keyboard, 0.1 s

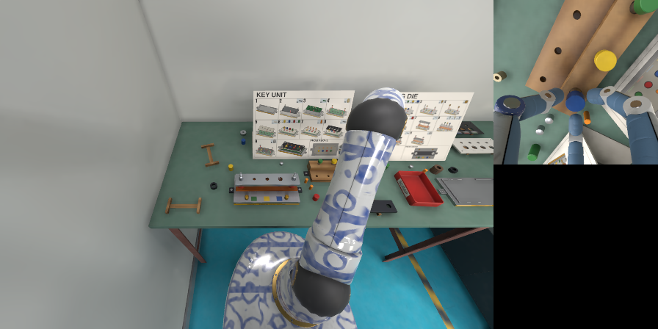R 439 617 508, -1 100 -1, -3 1 100, 32, tips 0 -25 146, 20 12 146, -20 12 146. Base. Camera 687, 0 79 61, 100 0 0

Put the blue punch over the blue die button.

> x1 middle 1 0 1
